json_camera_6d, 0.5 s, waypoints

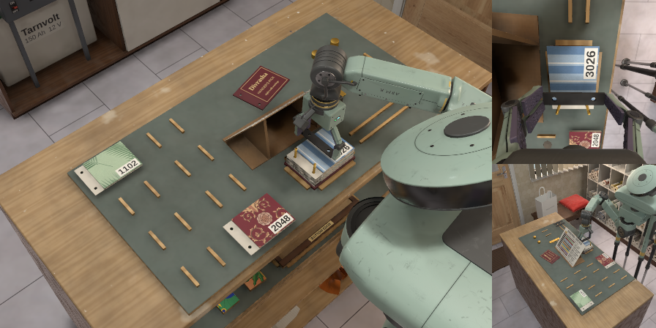R 175 -54 1403, 2 59 80, 66 59 -45, 99. Base. Camera 1198, -1 -60 -80
{"arm": {"position": [0.175, -0.054, 1.403], "rotation": [0.748, -0.542, 0.382, 0.663, 0.595, -0.454], "gripper": 0.099}, "base": [0.000, 0.000, 0.000]}

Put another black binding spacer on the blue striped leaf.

{"arm": {"position": [0.143, -0.029, 1.392], "rotation": [0.749, -0.536, 0.390, 0.663, 0.596, -0.453], "gripper": 0.090}, "base": [0.000, 0.000, 0.000]}
